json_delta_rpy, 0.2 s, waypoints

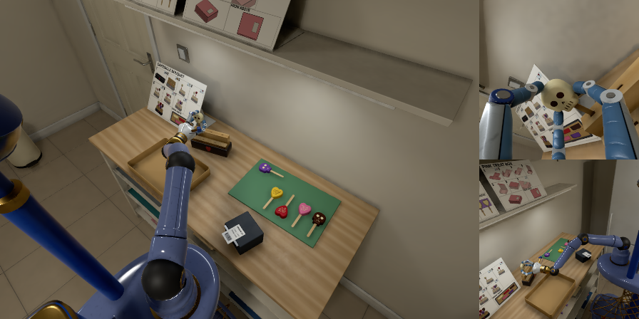R 653 544 183, 94 33 0, 0 -1 -100, 55, tips 0 -36 146, 29 16 147, -33 18 147. Base. Camera 12 -321 1026, 50 46 -74, 67 -74 -1

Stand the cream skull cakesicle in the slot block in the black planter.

{"arm": {"position": {"x": -0.1, "y": -0.2, "z": -0.1}, "rotation": {"roll": 0.8, "pitch": -0.4, "yaw": 0.0}, "grip": 0.45, "thumb": {"thumb_x": 0.0, "thumb_y": -4.3, "thumb_z": 0.0}, "index": {"index_x": 4.6, "index_y": 3.7, "index_z": 0.0}, "middle": {"middle_x": -2.4, "middle_y": 2.7, "middle_z": 0.0}}, "base": {"forward": 0.0, "left": -0.5, "turn_left": 0.0}}
